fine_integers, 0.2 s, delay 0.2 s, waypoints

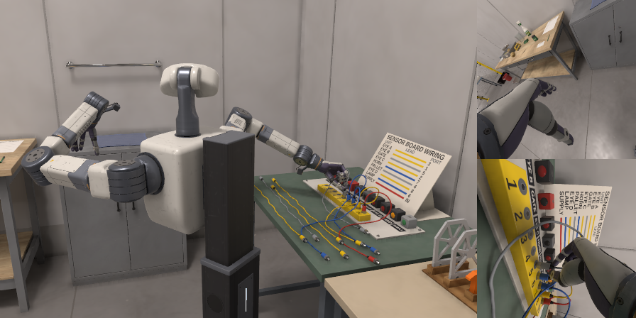R -174 -725 84, -74 21 -64, -35 -93 10, 1, tips 15 35 125, 16 60 125, 6 44 74, -10 40 66, -21 39 60. L 601 -9 279, 0 0 -100, -100 0 0, 96, tips 15 12 123, 21 -106 124, 4 -106 125, -13 -107 122, -28 -104 102. Base. Camera -799 889 710, 57 -77 -29, -80 -59 0
-17413,-72467,8379,-27309,5599,13008,132,1483,3543,12452,1555,5993,12540,644,4356,7437,-1026,3981,6629,-2129,3851,5996,60070,-855,27866,22226,-22194,-5,9600,1503,1196,12309,2111,-10564,12424,399,-10617,12531,-1256,-10692,12153,-2815,-10435,10223,0,0,0

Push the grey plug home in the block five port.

-17428,-72559,7655,-27160,5496,13115,0,1487,4171,12452,1566,5688,12552,642,4381,7377,-1032,3981,6637,-2130,3904,5923,60065,-862,27867,22226,-22195,-4,9600,1502,1196,12309,2111,-10564,12425,399,-10617,12531,-1256,-10692,12153,-2816,-10435,10223,-12,14,-1
